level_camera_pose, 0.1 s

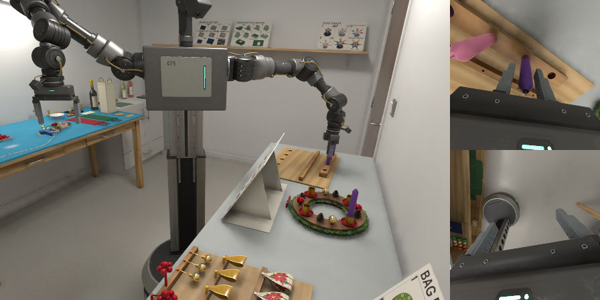R -572 270 974, 0 100 0, -99 0 -16, 110. L 592 545 1461, 0 100 0, -13 0 -99, 37. Base. Camera 645, 1 35 94, 100 -3 0
R357567493500600500401500484110 L648636615500600500487500401037 B500500500

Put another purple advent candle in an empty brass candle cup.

R357568493 L648638615500600500487500401037
